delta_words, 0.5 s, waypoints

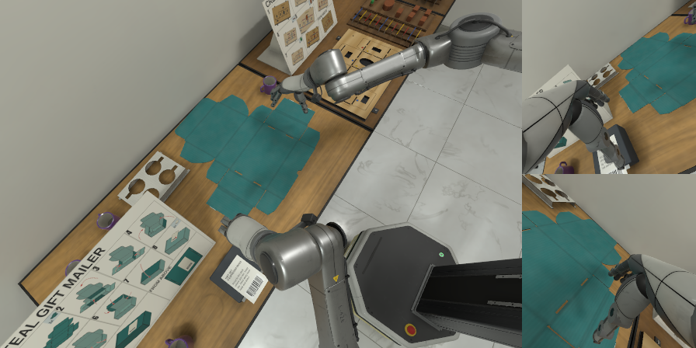R 75 723 590, 2 100 -1, -91 2 41, 104, tips 9 -10 133, 25 113 135, 7 112 135, -11 113 132. L -47 613 103, 4 100 -2, 82 -5 -57, 104, tips 9 10 133, 25 -112 135, 6 -113 135, -11 -113 131. Base. Camera 1548, -4 91 41, 100 4 0

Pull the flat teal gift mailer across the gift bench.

R down 28 away 36 tipnear 1 cw 4 tipright 2t500501500i500500500m500500500r500500500 L left 63 down 62 away 85 tipaway 1 cw 1 tipleft 2 B499499500
